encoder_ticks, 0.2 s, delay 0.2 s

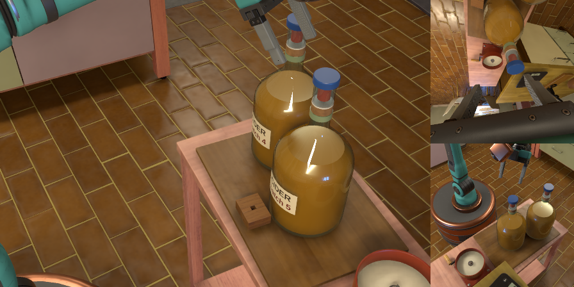R joints 7 -6 91 -34 84 74, 611 -188 440, 10 -57 -82, 98 17 0, 80. Camera 9 -686 975, 46 54 -70, 75 -66 -1
2123,1983,3086,1664,3004,2890,80

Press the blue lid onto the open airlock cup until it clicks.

2113,1965,3093,1664,3020,2892,80
